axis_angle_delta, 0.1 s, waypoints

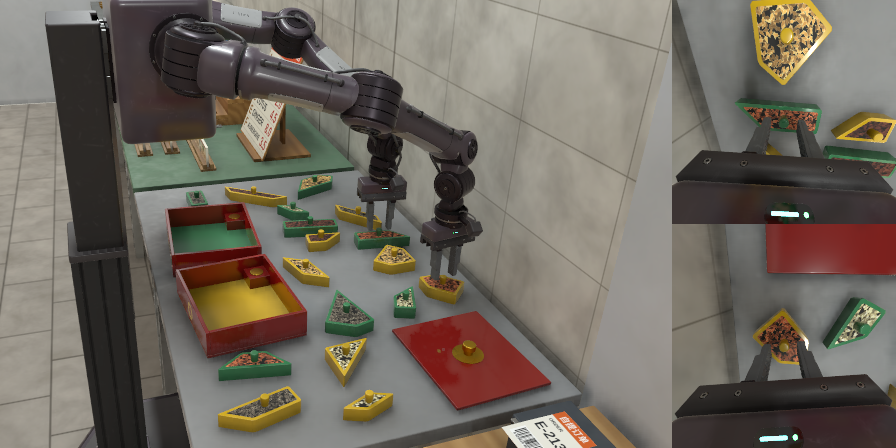R 587 -249 55, 0 0 -100, -99 -14 0, 36. L 543 1 55, 0 0 -100, -99 13 0, 36. Base. Camera -104 -1358 795, 33 83 -44, 94 -35 4

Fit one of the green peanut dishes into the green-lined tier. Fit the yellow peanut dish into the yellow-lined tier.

right position: 0.1 0.0 -1.3; rotation: 0.04 -0.95 -0.30 0.1; gripper: 0.0
left position: 0.1 0.0 -1.5; rotation: -0.30 -0.93 0.23 0.3; gripper: 0.0
base: 0.0 0.0 0.0
